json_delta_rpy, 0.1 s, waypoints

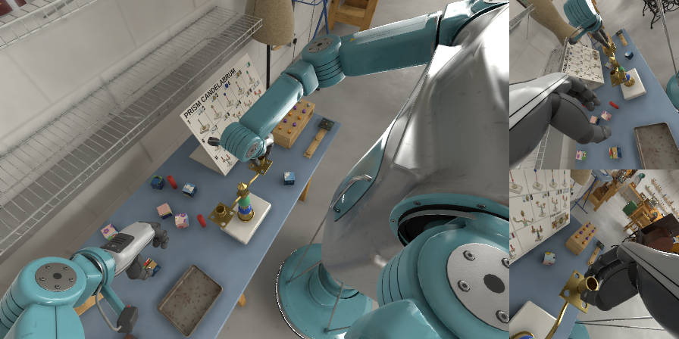R 384 -46 251, 0 -1 -100, -2 -100 1, 18, tips 15 29 124, 25 62 125, 7 62 125. L 401 339 363, 0 0 -100, -33 94 0, 40, tips 15 -19 124, 24 -74 126, 6 -74 125. Base. Camera 145 347 875, 31 -46 -83, -85 -52 -3

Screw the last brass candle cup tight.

{"right": {"position": {"x": 0.2, "y": 0.1, "z": 0.0}, "rotation": {"roll": 0.3, "pitch": -0.1, "yaw": 0.4}, "grip": 0.03, "thumb": {"thumb_x": 5.2, "thumb_y": 30.7, "thumb_z": -12.0}, "index": {"index_x": -3.7, "index_y": -16.9, "index_z": -6.2}, "middle": {"middle_x": -1.2, "middle_y": -13.2, "middle_z": -6.3}}, "left": {"position": {"x": 0.1, "y": 0.5, "z": -0.2}, "rotation": {"roll": 0.2, "pitch": 0.1, "yaw": -0.5}, "grip": 0.42, "thumb": {"thumb_x": -0.2, "thumb_y": -0.1, "thumb_z": 0.0}, "index": {"index_x": 0.0, "index_y": 0.2, "index_z": 0.0}, "middle": {"middle_x": -0.6, "middle_y": 0.5, "middle_z": -0.1}}}
